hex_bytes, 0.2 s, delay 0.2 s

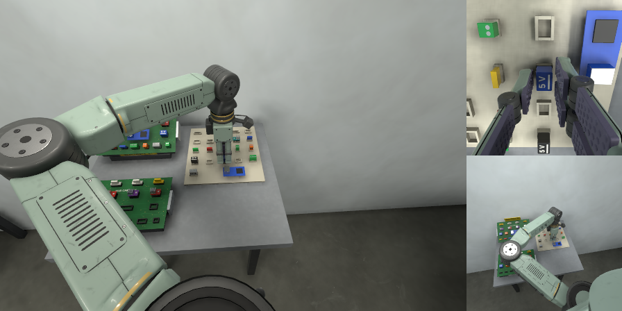R -29 487 471, 0 100 0, 6 0 -100, 22. Base. Camera 529, 0 72 69, 100 0 0

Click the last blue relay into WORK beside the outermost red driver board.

8037FF809800800800FFC800800800
